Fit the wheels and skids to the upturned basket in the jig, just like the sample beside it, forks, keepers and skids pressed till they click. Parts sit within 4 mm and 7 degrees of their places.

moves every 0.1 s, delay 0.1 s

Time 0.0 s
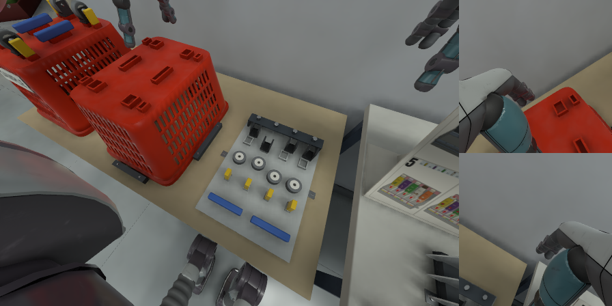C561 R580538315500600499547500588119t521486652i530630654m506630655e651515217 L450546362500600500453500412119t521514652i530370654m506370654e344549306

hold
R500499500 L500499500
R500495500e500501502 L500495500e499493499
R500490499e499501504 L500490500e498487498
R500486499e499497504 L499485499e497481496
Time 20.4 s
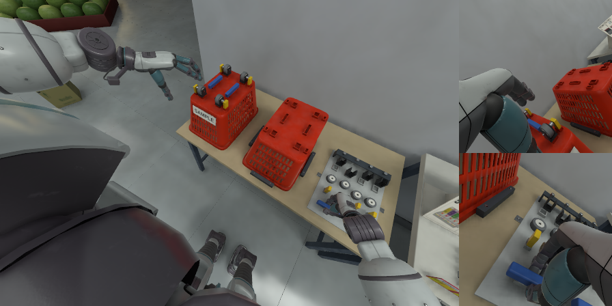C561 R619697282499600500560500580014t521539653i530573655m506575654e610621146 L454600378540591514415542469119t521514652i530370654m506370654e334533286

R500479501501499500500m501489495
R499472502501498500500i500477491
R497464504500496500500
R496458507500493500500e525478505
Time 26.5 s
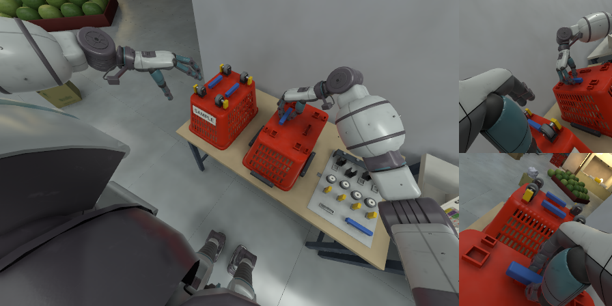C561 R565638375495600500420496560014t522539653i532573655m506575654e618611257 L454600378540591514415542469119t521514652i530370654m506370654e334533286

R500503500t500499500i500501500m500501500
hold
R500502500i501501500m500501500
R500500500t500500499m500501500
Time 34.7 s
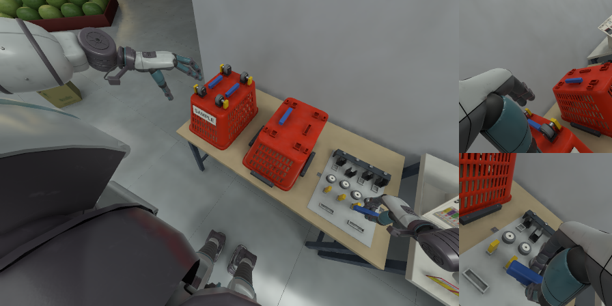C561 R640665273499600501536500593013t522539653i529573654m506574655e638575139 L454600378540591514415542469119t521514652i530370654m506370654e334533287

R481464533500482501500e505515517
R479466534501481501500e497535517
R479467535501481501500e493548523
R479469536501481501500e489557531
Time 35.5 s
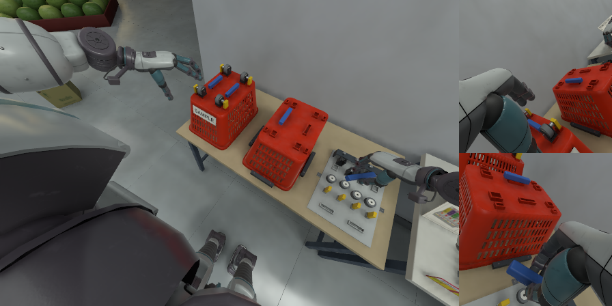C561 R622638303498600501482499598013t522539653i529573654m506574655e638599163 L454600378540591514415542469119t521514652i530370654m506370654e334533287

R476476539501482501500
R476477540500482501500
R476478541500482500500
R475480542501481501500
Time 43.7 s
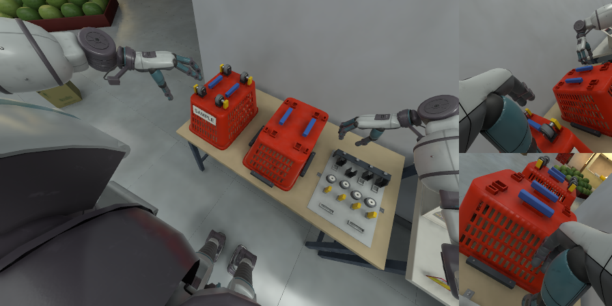C561 R639649347499600500418499557050t521523653i530593654m506593654e637606229 L454600378540591514415542469119t521514652i530370654m506370654e334533286

R532545493
R528545494499500499500
R521544496
R515539498
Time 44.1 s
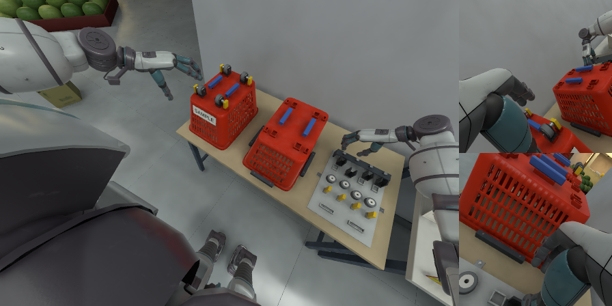C561 R652668344498600499418499557050t521523653i530593654m506593654e635608231 L454600378540591514415542469119t521514652i530370654m506370654e334533286

R509534498
R505529499
R503522499
R502516500
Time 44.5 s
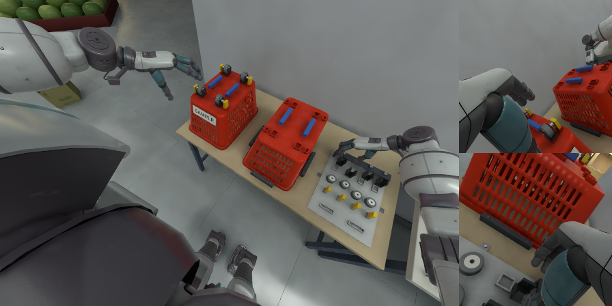C561 R656681343499600499418500557050t521523653i530593654m506593654e632610235 L454600378540591514415542469119t521514652i530370654m506370654e334533286

R500509500
hold
R500500500
hold
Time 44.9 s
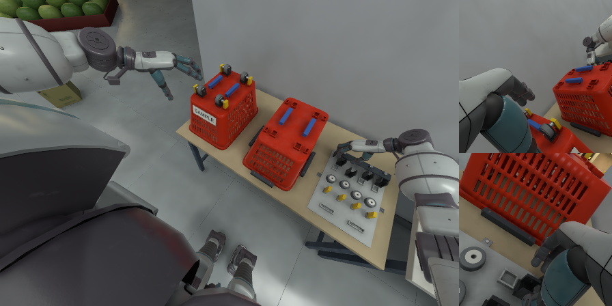C561 R656685343500600499418500557050t521523653i530593654m506593654e631611236 L454600378540591514415542469119t521514652i530370654m506370654e334533286

hold
hold
R500503501
R500506501
R499511502
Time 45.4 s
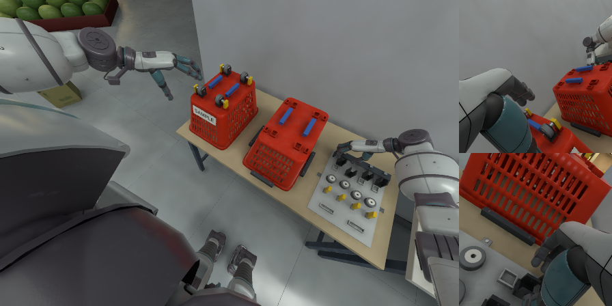C561 R657685343500600499418500557050t521523653i530593654m506593654e631611236 L454600378540591514415542469119t521514652i530370654m506370654e334533286

R500514502501500499500
R499516502
R500515500
R499512500
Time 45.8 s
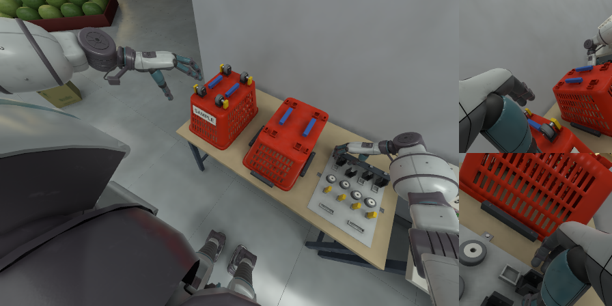C561 R656691344500600500418500557050t521523653i530593654m506593654e629612238 L454600378540591514415542469119t521514652i530370654m506370654e334533286

R500508500
R500504500
hold
hold
R501502500t500504500i500497500m500497500
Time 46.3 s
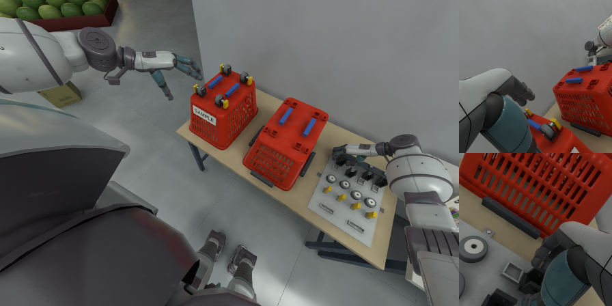C561 R656694344500600500418501557050t521523653i530593654m506593654e628613239 L454600378540591514415542469119t521514652i530370654m506370654e334533286

R501503499500501500500t500506500i500496500m500495500
Ri500496500m500495500
Rt500504500i500496500m500495500
Rt500503500i500496500m500495500
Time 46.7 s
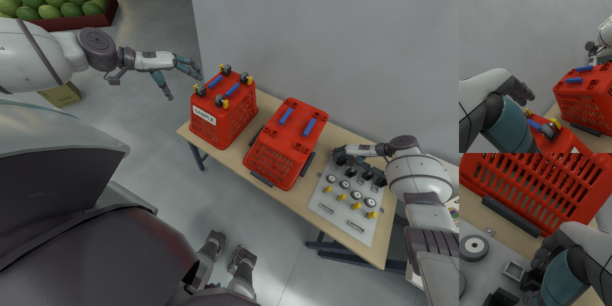C561 R656695344500600500419501558040t521528653i530589654m506588654e627613239 L454600378540591514415542469119t521514652i530370654m506370654e334533286

Rt500503500i500496500m500495500
Rt500503500i500496500m500495500
Rt500503500i500496500m500495500
Rt500498500i500496500m500501500
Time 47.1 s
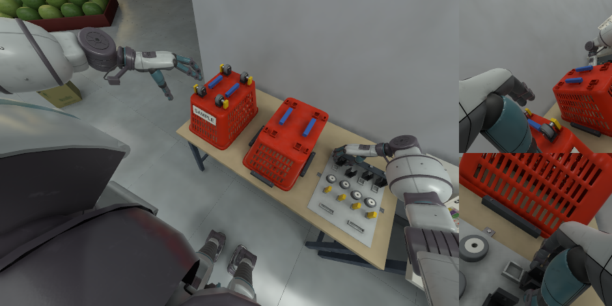C561 R657695344500600500419501558032t521531653i530584654m506582655e628613239 L454600378540591514415542469119t521514652i530370654m506370654e334533286

Ri500496500
R500499500t500508499m500496499
R500494500t502522495i500491497m500491497
R500487500t503533490i499483494m500488496
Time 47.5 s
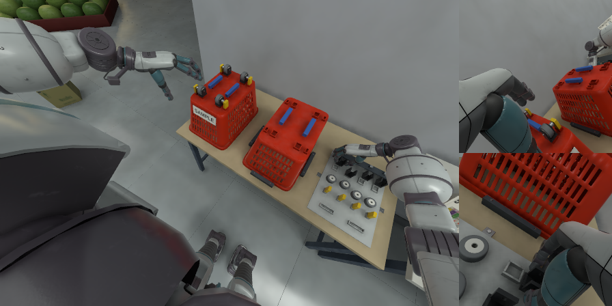C561 R656694344500600500419501558030t521531653i530581655m506581655e628613239 L454600378540591514415542469119t521514652i530370654m506370654e334533286

R500479501t503533489i499481493m501488496
R499472501t503533489i499480493m501487495
R497464503e511491491
R494458504e512489491
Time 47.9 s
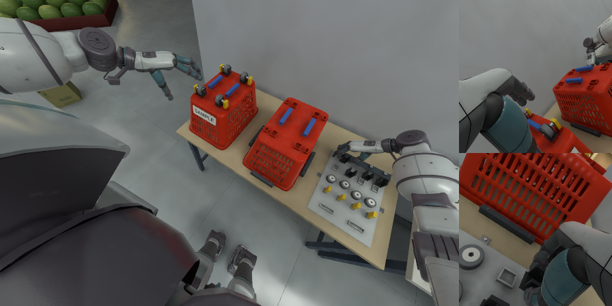C561 R656685344501600500419501558027t522533653i529581654m506581654e630612236 L454600378540591514415542469119t521514652i530370654m506370654e334533286

R490453508e511489495
R485451511
R481452514
R478453516500499501500
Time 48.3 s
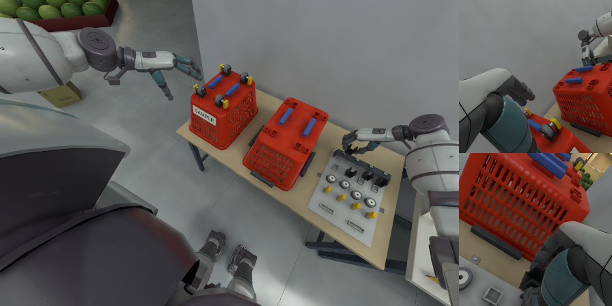C561 R652668347501600500419501558027t522533653i529581654m506581654e634608233 L454600378540591514415542469119t521514652i530370654m506370654e334533287

R475455519
R472458521
R469461522
R468463523
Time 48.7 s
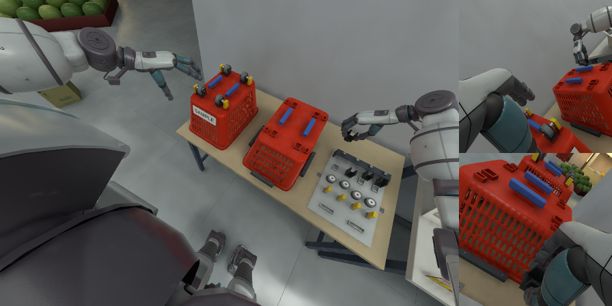C561 R640647356500600500418501557027t522533653i529581654m506581654e635604237 L454600378540591514415542469119t521514652i530370654m506370654e334533286

R467465524499499500500
R465468526
R463470528
R461474528
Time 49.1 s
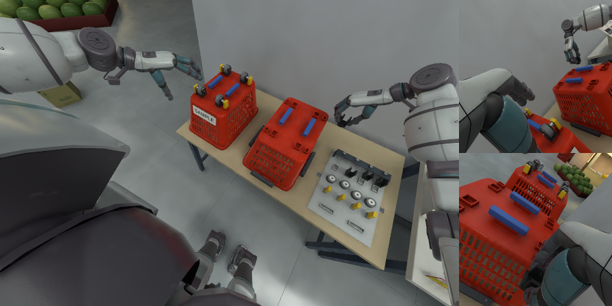C561 R626632366501600499418501557027t522533653i529581654m506581654e633601247 L454600378540591514415542469119t521514652i530370654m506370654e334533286

R460476529
R459480529e487492529
R458484530e485492530
R458489531
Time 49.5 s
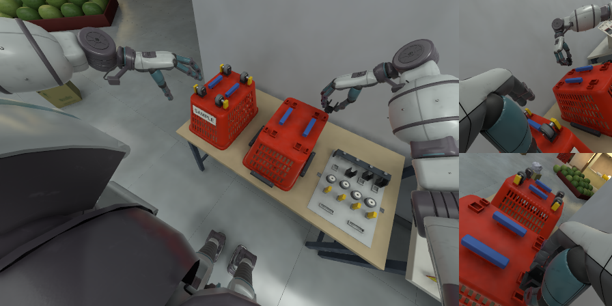C561 R609623378501600498418501557027t522533653i529581654m506581654e628598259 L454600378540591514415542468119t521514652i530370654m506370654e334533286

R458495530500499501500
R460500529
R464507525
R470512521
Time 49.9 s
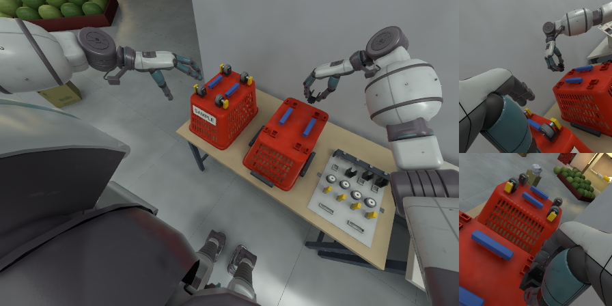C561 R592621391500600498417501556027t522533653i529581654m506581654e619596272 L454600378540591514415542468119t521514652i530370654m506370654e334533286

R478515516
R483516512
R488514508
R493511505501500500500
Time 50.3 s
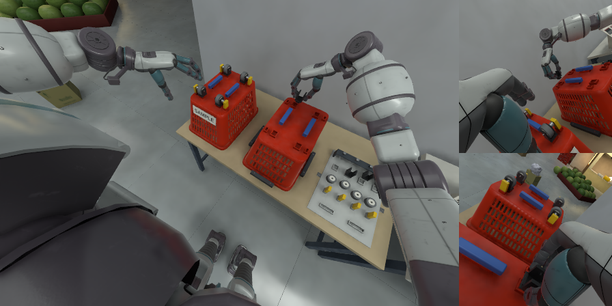C561 R582628397500600498417501556027t522533653i529581654m506581654e612597278 L454600378540591514415542469119t521514652i530370654m506370654e334533286

R497506502t502532489
hold
R500500500
hold
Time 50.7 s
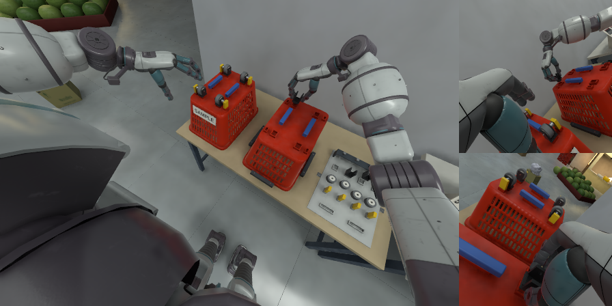C561 R581630398500600499417501556027t521533653i529581654m506581654e610598279 L454600378540591514415542469119t521514652i530370654m506370654e334533286

hold
R500502500501500500500
R500504500502500500500
R501506500502500499500
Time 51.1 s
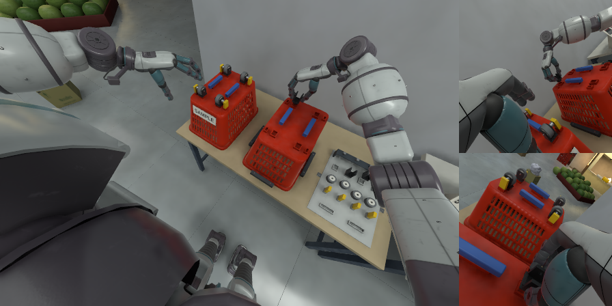C561 R581630398500600500417500556027t521533653i529581654m506581654e610599279 L454600378540591514415542469119t521514652i530370654m506370654e334533286

R501506500
R500505500
R500506500501500500500
R500506500
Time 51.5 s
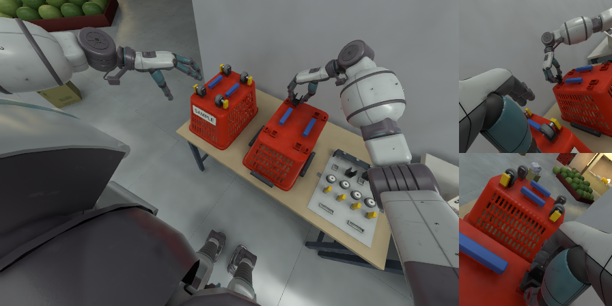C561 R581633398501600501417500556027t521533653i529581654m506581654e610600278 L454600378540591514415542469119t521514652i530370654m506370654e334533286

R501508500
R500508500
R500510500
R500510500
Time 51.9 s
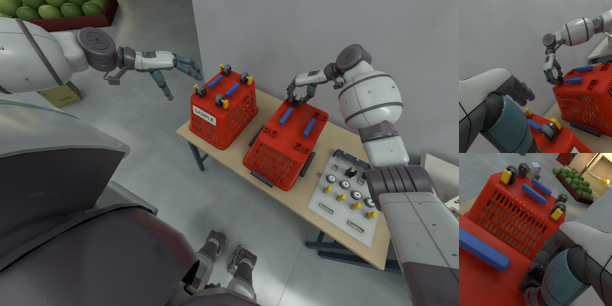C561 R582636398501600502417500556027t521533653i529581654m506581654e610602277 L454600378540591514415542469119t521514652i530370654m506370654e334533286

R500512500
R500513500
Rt504533489
R501507500
